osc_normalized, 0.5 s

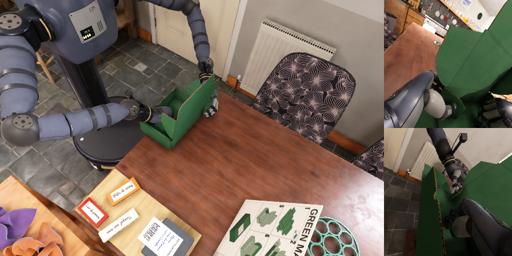R 492 -18 766, 16 14 -98, 48 86 20, 0, tips 13 49 122, 21 44 123, 5 52 125, -12 50 121, -27 53 110. L 571 106 803, 1 -93 -38, -100 0 -1, 40, tips 15 -22 124, 21 -77 125, 4 -78 124, -13 -77 122, -27 -79 109. Base. Camera 865 -444 1612, -28 47 -84, 81 59 6

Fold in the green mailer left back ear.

[0.000, 0.000, 0.000, 0.000, 0.000, 0.000, 1.00, 0.000, 0.000, 0.000, 0.000, 0.000, 0.000, 0.000, 0.000, 0.000, 0.000, 0.000, 0.000, 0.000, 0.000, 0.000, 0.000, 0.000, 0.000, 0.000, 0.000, 0.000, 0.36, -0.002, -0.023, -0.004, 0.000, 0.027, -0.001, 0.000, 0.027, -0.001, 0.000, 0.029, 0.000, 0.001, 0.021, 0.000, 0.000, 0.000, 0.000]
